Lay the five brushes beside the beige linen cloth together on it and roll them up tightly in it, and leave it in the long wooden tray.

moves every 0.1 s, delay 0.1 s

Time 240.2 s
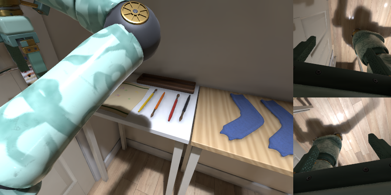C534 R622532244500600500582500443110e624511180 L434536328499600500582500443110e499508311 E535535

hold
R499496499 L499497499
R499489498e498492499 L499490498e498492497
R498481498501500499500e497484498 L498482498501500499500e496484494
R498475497e495477498 L498475497e496478491
R498472498e494474499 L499472498e496476490
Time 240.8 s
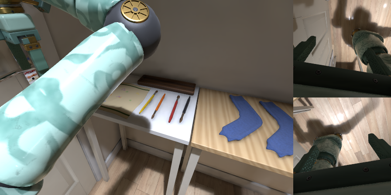C534 R623531245501600501582500443110e624512182 L435535329500600500582500443110e500509312 E535535

R500475500e494475500 L500475500e496478491
R500478501e495477500 L500479501e497481492
R500479500e495478500 L500479500e497482493
R500479500500500500500e495478500 L500479500e497482493
R500482500e496480500 L500482500e498484494
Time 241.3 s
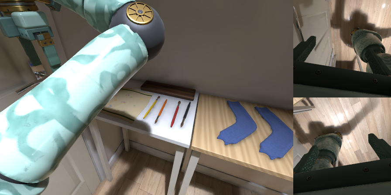C534 R627531251501600501582500443110e625510187 L440534335500600500582500443110e502509312 E535535

R501487502e497483500 L501486501e499487495
R501495502500500500500 L501494501499500501500e501495497
Le501501500
L501500501500500500500
hold
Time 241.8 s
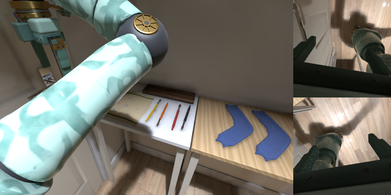C534 R629534254500600500582500443110e626511190 L442537338499600499582500443110e503512313 E535535

R499498498500500500500
R499499499500500500495
R496504501500497500500 L501501507501503504500
R490510503500492500492 L503504517504507511500
R485516505500487500500 L511505531508512521500
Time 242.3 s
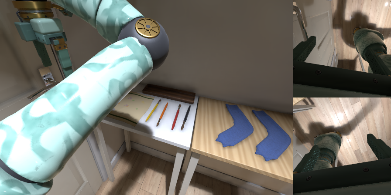C534 R627536255500600500585500448097e627513190 L442538342492600502579508439110e505518314 E535535

R482520507500484500492 L521504543513517530500
R479523507500482501500 L533500548518521536500
R478523507500482501492 L542495546521522538500
R478522507500483500500 L549490540522522537500
R478523507500482500491 L555487535523523536500
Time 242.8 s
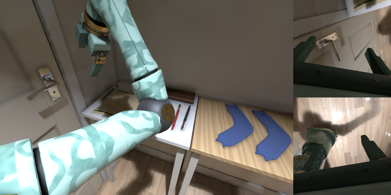C534 R617547259500600500597500475081e628518192 L458537364445574538536562430110e510553312 E535535

R479523507500482500500 L558486530524524534500
R478523507500482501492 L563485527524525534500
R478523507500482501500 L566487523524526535500
R478522508500482500492 L567490519523526535500
R478523508500482500500 L568497516522527536500
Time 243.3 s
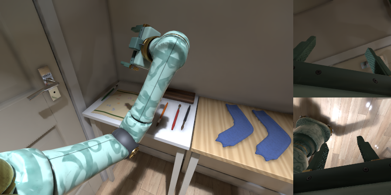C534 R604561263500600500599500512056e630526199 L496530379448501586452582470110e481585317 E535535

R479523507501483500491 L567505512519528536500
R479523507501483500500 L565516506516528537500
R478523507500482501492 L564526499514528539500
R478522508500482501500 L561533491513527540500
R479523508500482500492 L560535482513527540500
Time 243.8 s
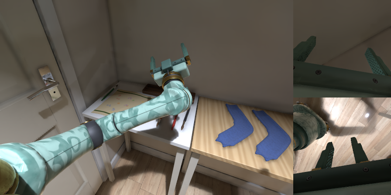C534 R594573267500600500591500541039e630531205 L528539382504461592409537520110e461585323 E535535

R479523507500482500500 L560527473516526539500
R479523507500482500495 L562519466520526538500
R482519506501485500500 L557513461522527536500e488474515
R486515505501489500500 L551511457524528535500e490468516
R492508502500493500500 L540513456525528533500e489465515
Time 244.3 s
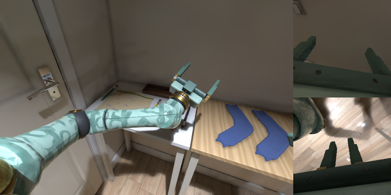C534 R583585271500600500573500568026e627538215 L562553363576464555435454560110e449575329 E535535

L530517455525528533493
L518522455525529534500
L508525456525529534494
R499499500 L498528458525529534500
L489529462524528534493
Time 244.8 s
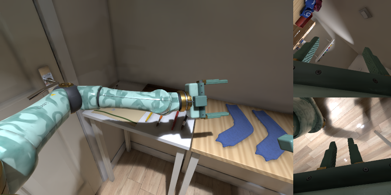C534 R582586272500600500571500570026e627538216 L571566342600503504500412548097e445558335 E535535

L480531466524528534500
L473530471524528534494
L465528475525528535500
L458524480526528534500
L451520486526528534500
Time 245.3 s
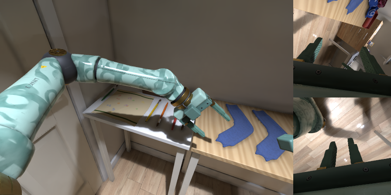C534 R582586272500600500571500570026e627538216 L555584325566570473569429485084e448530337 E535535

L445516493526528534500e513461493
Re500499500 L442509500526528532500e512460490
L440502505525527530500
L450498507520521524500
L465496507514514517500
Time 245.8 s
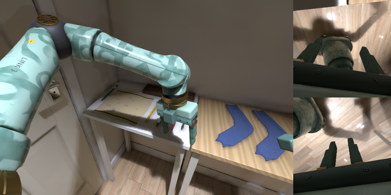C534 R582586272500600500571500570026e627538217 L526588325509599493572489431084e452512332 E535535

L482496505508508509500
L494497503504504504500
L499498501
hold
hold
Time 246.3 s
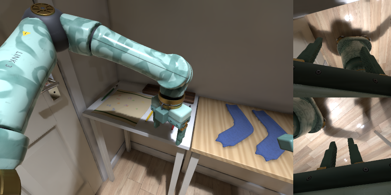C534 R582586272500600500572500570026e627538216 L521588326500600500567500426084e453509331 E535535

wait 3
L499499499
hold
hold
L500499500
hold
B502499502
B505498504
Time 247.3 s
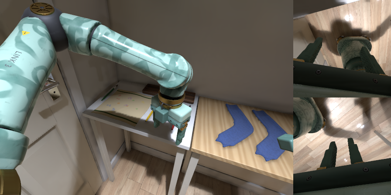C534 R582586272500600500572500570026e627538217 L521587326500600500567500426084e453509331 E535535

B507498506
B508498508
B510497509
B512496511
B514496512
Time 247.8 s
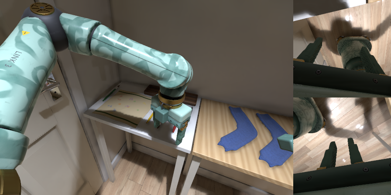C534 R582586272500600500572500570026e627538217 L521587326500600500567500426084e453509331 E535535

B515495513
B517495515
B518494517
B519494518
B521494519
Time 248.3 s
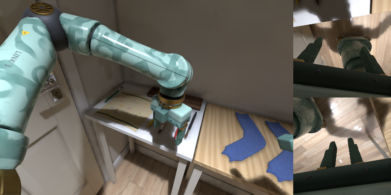C534 R582586272500600500572500570026e627538216 L521587326500600500567500426084e453509331 E535535

B522493520
L500500500 B523493520
B524493521
B524493521
B524493522
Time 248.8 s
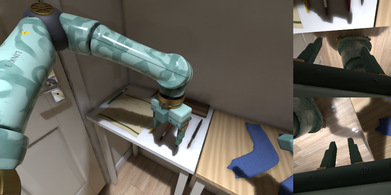C534 R582586272500600500571500570026e627538216 L521587326500600500567500426084e453509331 E535535

B524493522
B525492522
B525492522
B525493522
B524493522
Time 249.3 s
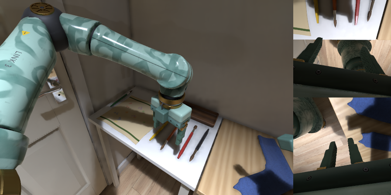C534 R582586272500600500571500570026e627538217 L521587326500600500567500426084e453509331 E535535

B523493521
B523493521
B522493520
B521493519
B520494517
